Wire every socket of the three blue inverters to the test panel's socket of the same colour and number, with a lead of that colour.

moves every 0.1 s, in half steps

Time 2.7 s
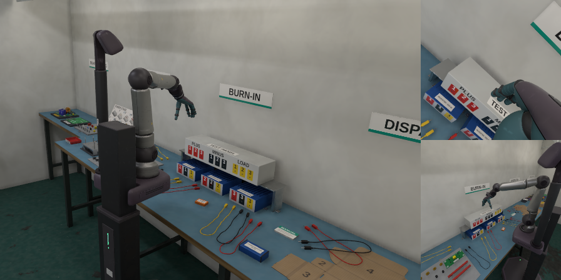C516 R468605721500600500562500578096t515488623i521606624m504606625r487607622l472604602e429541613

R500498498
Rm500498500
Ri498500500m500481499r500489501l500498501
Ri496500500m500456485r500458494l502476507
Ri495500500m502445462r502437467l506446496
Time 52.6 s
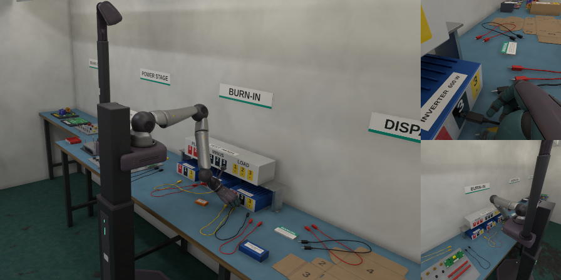C516 R548708658542582540569500427010t514529624i515564625m506543573r490541565l478539559e491594701

Rm500500501
R498500498m500500501
Rt500506500i500496500
hold
R500500498t500506499i500496500
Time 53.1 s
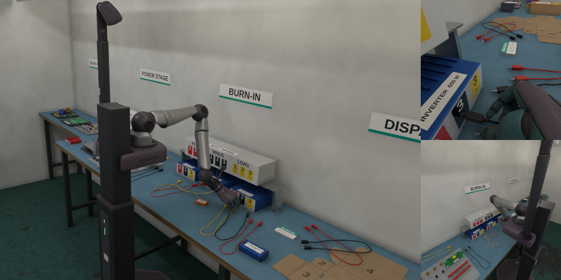C516 R548708658542582540569500427003t515534625i516561625m506543574r490541566l479539559e492594701

Rt500506499i500495500
R500500498t500505500
R502498502i501495500e495504505
R505498509t500503500i501495500
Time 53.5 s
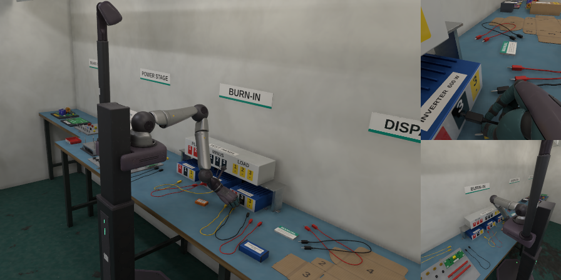C516 R548708658542582540569500427000t515539625i516557626m506543574r490541566l479539559e492594701

R508496513t500501500i500499500
R510496516t501509497i501490497m500500499r500500499
R511494520t502517494i503482493m500500497r500500497l500500498
R515494523t504524490i505475489
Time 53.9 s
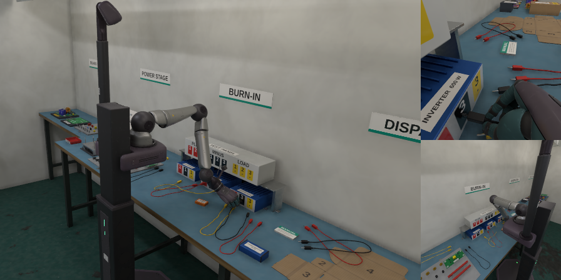C516 R549708659541582539568500427000t513542624i516557626m506544572r490541564l479539558e491594702

R518494527m500500497r500500497l501500497
R520496530m500500497r500500497
R520496530m500500497l501501498
Rm500500497r500500497l500500498
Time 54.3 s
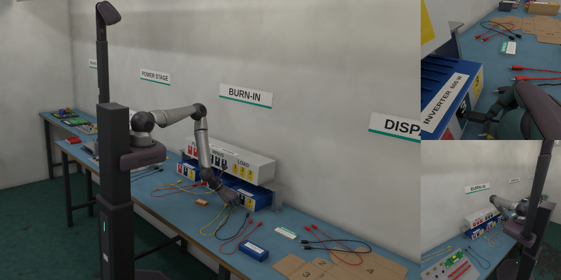C516 R549708659541583538567500426000t513543623i516557626m506544569r490540561l479540555e490593702

Rm500500497l500500498
hold
Rm500500497r500501497l500501498
R520496528503494496500
Rm500500497l500501498
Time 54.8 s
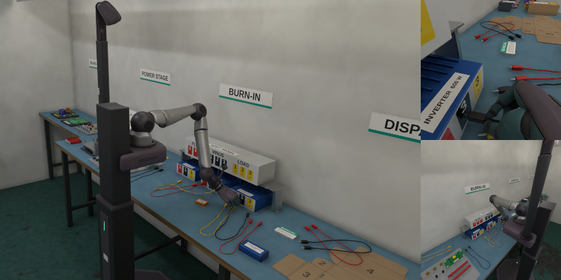C516 R549708659541583538567500426000t513544623i516557626m506544565r490541557l478540552e490593702

hold
R518496529m500501498r500501499l500501499
R517496531
R519496535
R519496533r499501499
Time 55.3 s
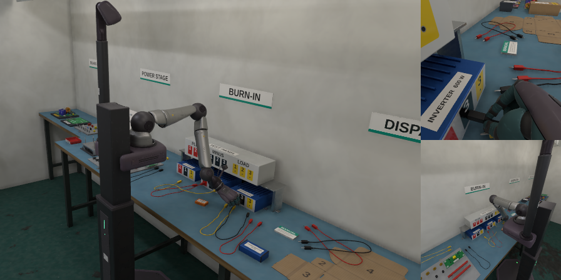C516 R549708660541583538567500426000t513543623i516557626m506545563r490542556l478542551e490593703

R519496531
hold
hold
hold
R513494522t504517492i504478490m500500501r500500501
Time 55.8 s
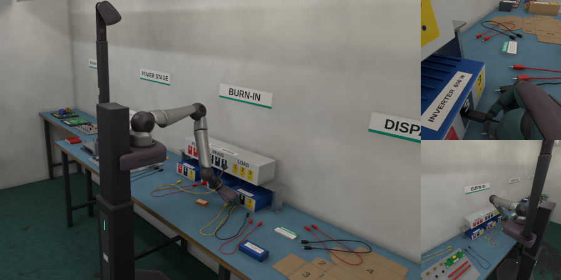C516 R549708660541583538567500426000t513543623i516557626m506545563r489543556l478542551e489593703

R504494515t503503498i502491496m500500502r500500503l501498502
R497494508t502488501i500505499m500500506r501498508l500499504
R491494503t501482501i499509499m500499506r500499506l500498505
R492496501t501481501i500509499r500499503e500504500
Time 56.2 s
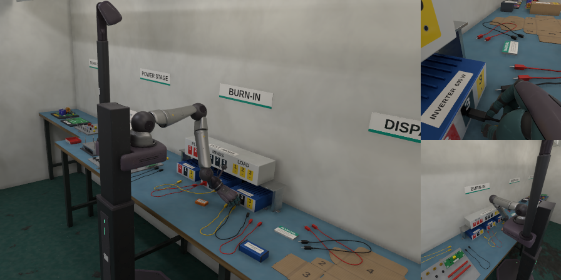C516 R548708661541582539568500427004t515535624i515564626m506545568r490541562l478540555e490593703

R492494497t500490500i500507499m500500502r500500502l500500502e497500504
R486480488t500497500m500500502r500500502l501500502e498486502
R478460476i500501500m500500502e501468496
R462444457500496500500i500498501m500500502r500500502l501500502e511456482
